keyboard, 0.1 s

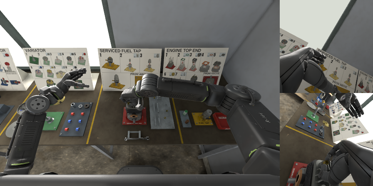R -56 491 303, 0 100 0, -91 0 42, 5, tips 16 27 90, 15 52 92, 5 36 60, -8 33 54, -18 33 48. L -255 377 376, 90 22 38, 35 17 -92, 81, tips 13 10 103, 18 -89 104, 3 -89 105, -11 -90 102, -24 -88 86. Base. Head 0 53. Camera 676, 0 80 60, 100 0 0

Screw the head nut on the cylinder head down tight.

R> x1 thumb -4 0 1 index 3 -2 1
